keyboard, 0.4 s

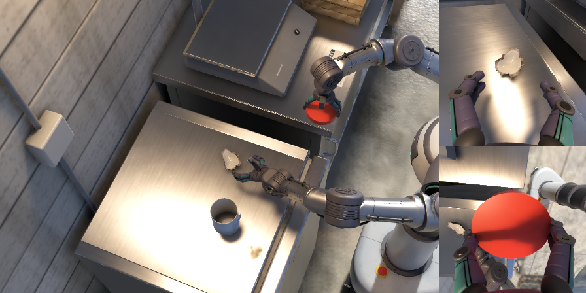R 160 1431 858, 1 100 0, 97 -1 -24, 78, tips 0 -46 96, 8 43 97, -8 43 97. L -55 1590 774, -56 57 60, 73 0 68, 68, tips 0 40 96, 8 -39 97, -8 -39 97. Camera 1646, -7 88 47, 100 8 0

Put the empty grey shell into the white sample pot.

R> x15 L> a27 f26 w25 q1 x2 thumb 0 -2 0 index 0 1 0 middle 0 1 0
